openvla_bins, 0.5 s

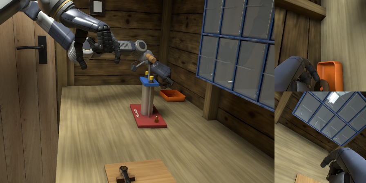R -93 -75 623, 16 95 27, 99 -17 0, 47, tips 15 4 123, 15 89 124, 6 44 74, -10 40 66, -21 39 59. L 139 -25 1253, 24 72 65, -82 -21 53, 18, tips 16 -23 107, 17 -69 108, 6 -45 63, -10 -43 56, -22 -41 51. Base. Camera 377, 5 -96 -27

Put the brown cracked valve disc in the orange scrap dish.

128 128 128 128 128 128 126 128 128 128 128 128 128 128 128 128 128 128 128 128 128 128 163 133 147 164 152 114 7 128 128 128 128 128 128 128 128 128 128 128 128 128 128 128 128 128 128
